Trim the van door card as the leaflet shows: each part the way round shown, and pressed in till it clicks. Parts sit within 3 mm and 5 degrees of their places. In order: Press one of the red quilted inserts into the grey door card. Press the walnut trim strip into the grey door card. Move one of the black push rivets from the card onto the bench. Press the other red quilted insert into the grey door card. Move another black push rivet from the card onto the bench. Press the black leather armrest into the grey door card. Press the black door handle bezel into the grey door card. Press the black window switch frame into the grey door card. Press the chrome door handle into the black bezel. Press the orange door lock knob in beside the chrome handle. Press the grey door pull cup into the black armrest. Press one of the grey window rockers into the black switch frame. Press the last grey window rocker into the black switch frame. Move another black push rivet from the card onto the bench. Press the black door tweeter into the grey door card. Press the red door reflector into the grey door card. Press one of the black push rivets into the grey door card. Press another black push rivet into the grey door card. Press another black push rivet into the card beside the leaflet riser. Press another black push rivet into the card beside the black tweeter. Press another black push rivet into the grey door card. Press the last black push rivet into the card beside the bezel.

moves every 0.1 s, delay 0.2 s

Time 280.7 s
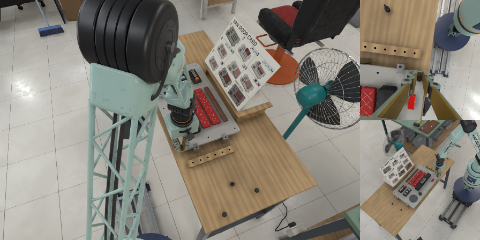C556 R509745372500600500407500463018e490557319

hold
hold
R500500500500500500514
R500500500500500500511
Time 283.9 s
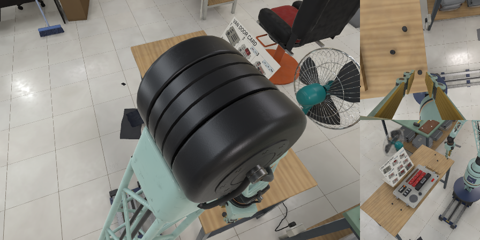C556 R556742297500600500512500401040e517548275

R500503499500491500500
R500505499500487500500
R500506500500485500500
R500511500500488500500
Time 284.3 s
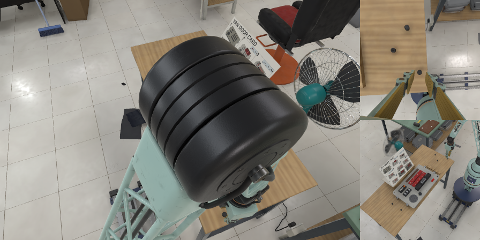C556 R556743297500600500524500403040e518549276

R499516500500492500500
R500518500500496500500
R500515500
R500510500
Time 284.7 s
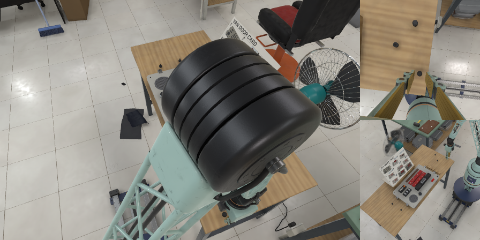C556 R556749297500600499537500407040e524552279

hold
hold
hold
R500500500500500500469
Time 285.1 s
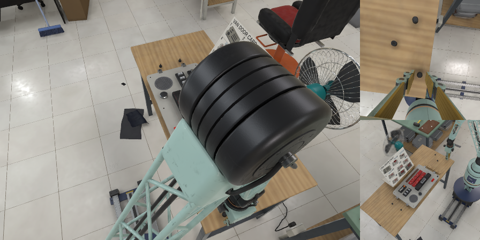C556 R556752297500600500537500407039e527554281

hold
hold
hold
hold
hold
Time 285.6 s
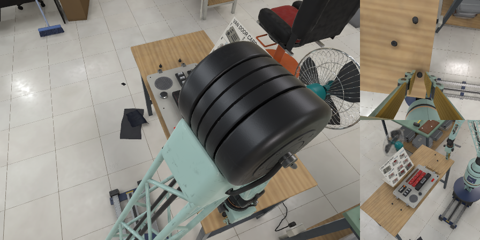C556 R556752297500600500537500407019e527554281

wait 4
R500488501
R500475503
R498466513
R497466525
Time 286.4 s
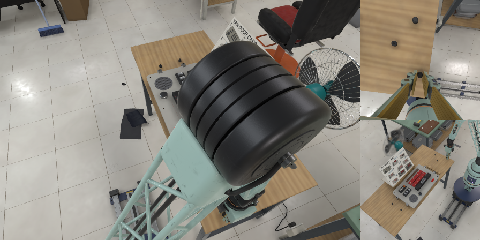C556 R556746298500600500537500407018e521551278

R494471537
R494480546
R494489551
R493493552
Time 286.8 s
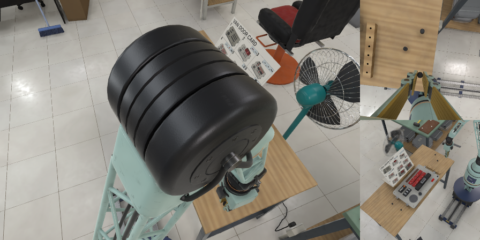C556 R554735309501600498537498407019e507546279

R493497552
R492500552
R493501552
R492501552
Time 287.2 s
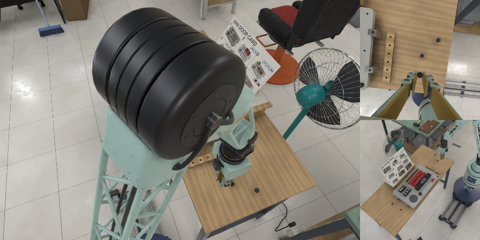C556 R551732332501600497537497407018e505548290

R493501552
R492501552
R493501551
R492501551
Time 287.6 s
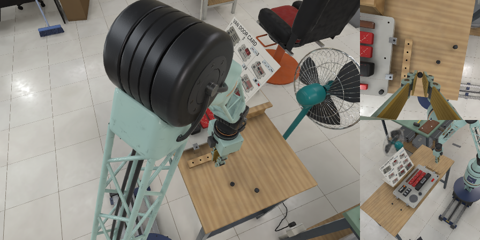C556 R548732354501600497537497407018e505553302

R493502552
R493504551
R494508544
R495513535
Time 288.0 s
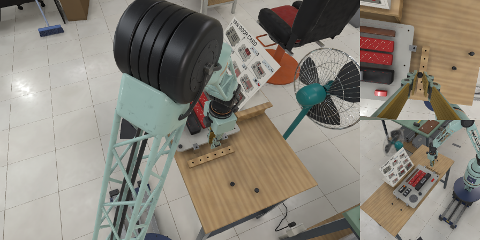C556 R545732379500600497537497407018e504558315

R497516519
R499516506
R499510500
hold
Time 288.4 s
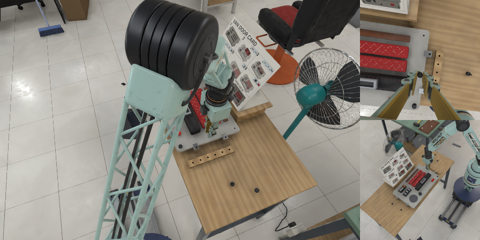C556 R543737388500600498537498407018e506563323

R500500500
hold
hold
R499502501500499500500
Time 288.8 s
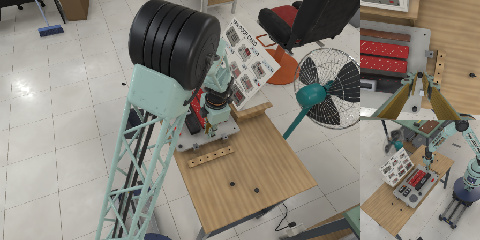C556 R543739388500600500537500407018e506563323

R498504501
R499505501
R500505500
R500505500
